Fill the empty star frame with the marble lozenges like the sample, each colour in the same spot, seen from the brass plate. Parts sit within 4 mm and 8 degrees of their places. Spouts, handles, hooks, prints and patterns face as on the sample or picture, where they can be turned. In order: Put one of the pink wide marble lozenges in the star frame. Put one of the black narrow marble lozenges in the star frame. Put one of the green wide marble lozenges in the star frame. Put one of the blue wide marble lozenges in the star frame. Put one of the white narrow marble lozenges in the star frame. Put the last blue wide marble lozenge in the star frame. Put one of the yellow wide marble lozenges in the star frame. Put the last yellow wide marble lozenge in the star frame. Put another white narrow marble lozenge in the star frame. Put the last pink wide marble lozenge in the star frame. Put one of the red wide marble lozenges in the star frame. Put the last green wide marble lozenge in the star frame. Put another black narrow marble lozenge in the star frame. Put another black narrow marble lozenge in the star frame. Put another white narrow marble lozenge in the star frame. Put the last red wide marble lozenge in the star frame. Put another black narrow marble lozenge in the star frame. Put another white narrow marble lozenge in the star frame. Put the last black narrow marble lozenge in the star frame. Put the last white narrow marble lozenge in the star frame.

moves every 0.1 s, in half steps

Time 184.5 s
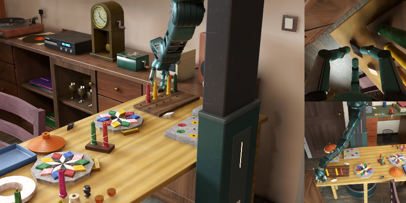C522 R512686777500600500473500404029t500477652i520511652m481511652e518618695

R500520500
R500512500
hold
hold
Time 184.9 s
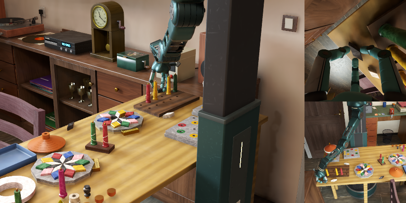C522 R512688777500600501473501404030t500477653i520512652m480511652e518618696

Rt500501500
R500500500t500505500i496498500m504498500
hold
Rt500505500i496498500m504498500
Rt500500499i501500500m504498500
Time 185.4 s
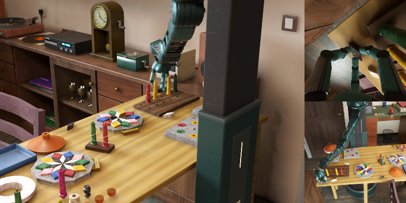C522 R512688777500600501473501404023t500480653i518511653m483510652e518618696

Rt500500499m504498500
Rm504497500
Rt500504499i494497498m503498498
Rt500505498i493496497m503498497
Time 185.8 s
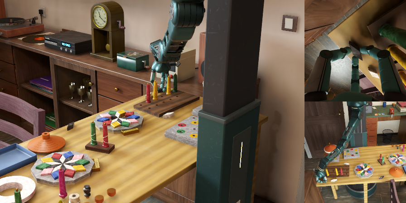C522 R512688777500600501473501404022t500480652i519511653m487508653e518618696

R500494500t500504499i494496498m502499498
R500482500
R498468499500496500500
R494456495500492500500t500504499i494497498m502499499
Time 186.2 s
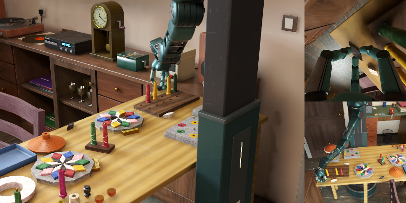C522 R511684777500600501474501403020t500482652i518511653m487508651e518619695

R483448486497486500500
R466442475498482499500i494497497
R448450460500480500500i493497497
R434464448500478500500t500504498i493496497m503498499
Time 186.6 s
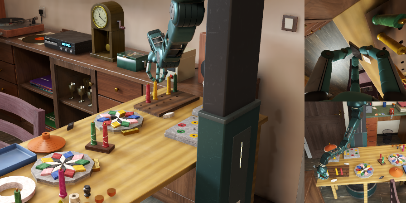C522 R505673772500600501486501401020t500482652i518511653m487508651e516624690

R424478438499478502500t500505498i492496497
R421488433499478502500i491496496m504498498
R423496427498480499500i491496496
R424500422498482499500i491496496
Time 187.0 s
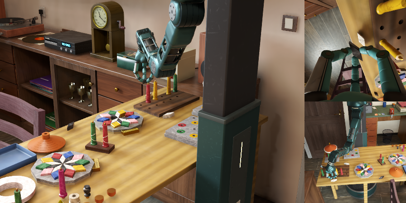C522 R489670758500600501502501400019t500482652i518510653m487507651e511631680

R431500417499486502500i491496497
R437500413499488502500
R445500409498490499500
R452500404498494499500i491496496m503499499
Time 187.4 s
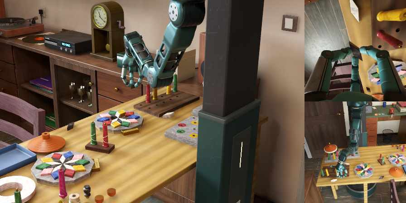C522 R475670739500600501511501401019t500482652i518510653m487507651e507638668

R463500400
R470502398499500502500
R480500395499502502500i491496496
R485500395497506500500i491496496
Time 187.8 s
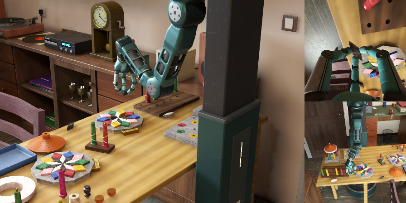C522 R468670717500600501512501401019t500482652i518510653m487507651e508644655

R489504393498508499500i491496496m503499499
R494510394500510500500i491496496
R498520405499510502500i491497496
R499530419497510500500i491497496
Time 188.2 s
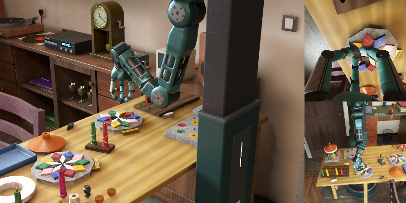C522 R467672695499600501505501400019t500482652i518510653m487508652e513648642

R500536443498508499500i491497496
R500536469498506499500i490497496
R499528489i490497496
R498516499t500505498i490497496
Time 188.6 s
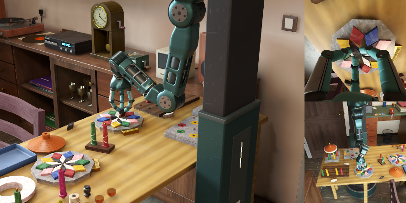C522 R467679687500600500501500400019t500482652i518510653m487507652e518649637

R500506500i490497496
Ri490497496
Ri490497496
Ri490497496
Ri490497496
R498502499500498500500i490497496
